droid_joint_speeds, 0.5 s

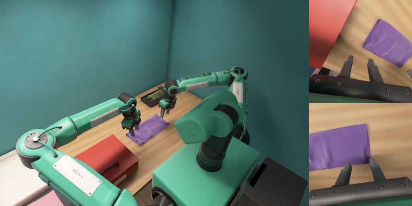R joints 122 62 -120 122 97 -74 54, 503 -294 90, 12 6 -99, 4 -100 -6, 45. L joints 109 21 -96 109 -71 76 -70, 470 -26 146, -3 -16 -99, 41 -90 13, 36. Torso joints 544. Base. Camera -63 374 841, 56 -56 -61, -69 -72 3

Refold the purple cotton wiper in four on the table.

[0.00, -0.15, 0.04, 0.05, -0.16, 0.06, 0.23, 0.52, 0.18, 0.47, 0.03, 0.35, 0.15, -0.05, 0.50, 0.68, -0.001, 0.000, 0.000, 0.000]
